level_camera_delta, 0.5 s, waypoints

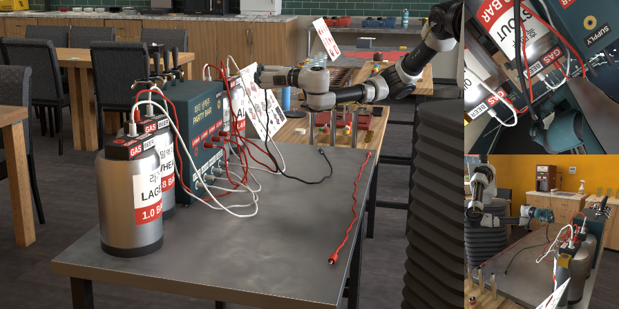R 92 323 1929, -37 -17 91, -92 21 -33, 3, tips 16 33 124, 16 59 125, 7 45 62, -10 43 56, -22 42 51. Base. Camera 630, 0 30 95, 100 0 0

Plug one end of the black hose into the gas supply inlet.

R500500500500500500497t502515495i503486495m500500501r500499500l501500500 B471448481
